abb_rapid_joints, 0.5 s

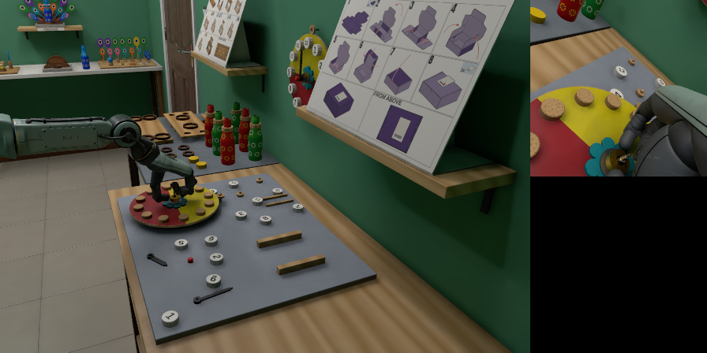R joints 27 -7 91 0 -47 0, 486 -186 51, 0 0 -100, 89 -45 0, 16, tips 23 32 128, 23 81 131, 8 52 89, -13 49 80. Torso joints 826. Base. Camera -303 -932 610, 79 45 -42, 51 -86 2
MoveAbsJ [27.0,-6.9,91.0,-0.3,-47.3,0.1], vmax, fine, tool0;
g_MoveTo 15.8;
Set_thumb [22.5,31.6,128.2];
Set_index [23.3,80.5,130.7];
Set_middle [8.2,52.5,89.4];
Set_ring [-13.2,48.6,79.6];
Set_torso [826.3];
Set_base [0.0,0.0,0.0];

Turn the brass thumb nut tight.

MoveAbsJ [35.5,-3.3,87.3,24.4,-54.5,-42.8], vmax, fine, tool0;
g_MoveTo 15.9;
Set_thumb [22.6,31.7,128.2];
Set_index [23.3,80.6,130.6];
Set_middle [8.2,52.5,89.6];
Set_ring [-13.2,48.6,79.7];
